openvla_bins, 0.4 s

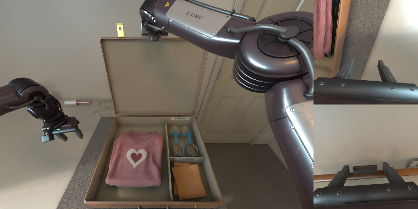R -8 -350 581, 0 -38 93, 100 0 0, 82. L -402 157 567, -2 70 72, -98 14 -16, 60. Base. Head 0 40. Camera 705, 0 -76 -65

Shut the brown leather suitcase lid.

128 126 132 129 128 128 184 128 128 128 128 128 128 139 128 128 128 128 128
